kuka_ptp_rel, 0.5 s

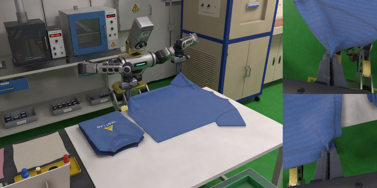R joints 122 57 -109 115 -68 93 -125, 372 -239 83, -6 0 -100, -1 -100 0, 3. L joints 146 60 -117 127 -53 95 -119, 287 227 142, -6 0 -100, 0 -100 1, 4. Torso joints 236. Base. Camera 1801 -905 854, -80 43 -43, 49 87 -3

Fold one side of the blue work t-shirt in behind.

R: PTP_REL {A1 -1.35, A2 -5.27, A3 0.74, A4 -10.36, A5 3.72, A6 4.14, A7 -4.60}
R: GRIP(1.5)
L: PTP_REL {A1 -3.07, A2 -9.19, A3 0.33, A4 -17.81, A5 3.32, A6 5.49, A7 -8.34}
L: GRIP(3.2)
SET_torso({t1 -1.6})
